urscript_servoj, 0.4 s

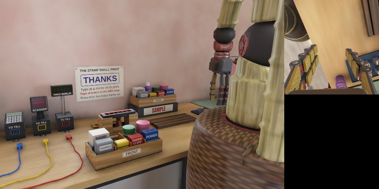R joints 55 -4 38 116 2 30 -110, 263 -320 960, 2 0 -100, 81 -59 2, 64. Torso joints 257. Camera -69 573 1179, 64 -74 -22, -75 -66 1
servoj([0.9549, -0.0654, 0.6566, 2.0196, 0.0351, 0.5151, -1.9273])
rq_move(132)
set_torso([0.257])

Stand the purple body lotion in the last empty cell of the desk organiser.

servoj([1.1582, 0.0629, 0.6234, 1.8635, 0.0048, 0.5778, -1.9975])
